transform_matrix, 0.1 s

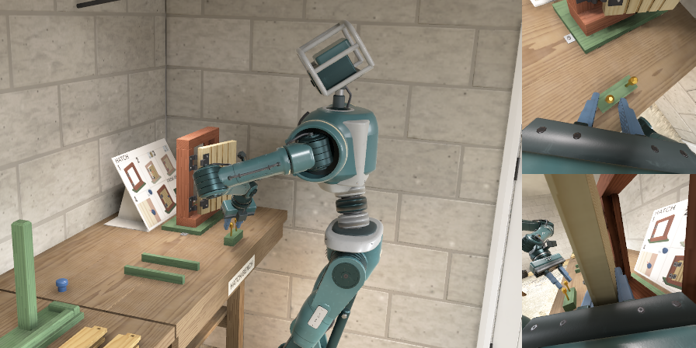R 507 -255 159, 36 93 1, 93 -36 1, 22. L 379 -13 74, 36 -43 -83, -74 -67 2, 35. Base. Camera -299 1933 804, 28 -93 -25, -96 -29 4
right matrix: -0.010 0.934 0.357 0.507 -0.007 -0.357 0.934 -0.255 1.000 0.007 0.010 0.159; gripper: 0.022
left matrix: 0.562 -0.744 0.362 0.379 -0.610 -0.668 -0.427 -0.013 0.560 0.019 -0.829 0.074; gripper: 0.035
base: 0.000 0.000 0.000

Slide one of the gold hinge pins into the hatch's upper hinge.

right matrix: -0.013 0.934 0.357 0.507 -0.013 -0.357 0.934 -0.255 1.000 0.008 0.017 0.161; gripper: 0.000
left matrix: 0.561 -0.744 0.363 0.378 -0.609 -0.668 -0.427 -0.012 0.560 0.019 -0.828 0.075; gripper: 0.007
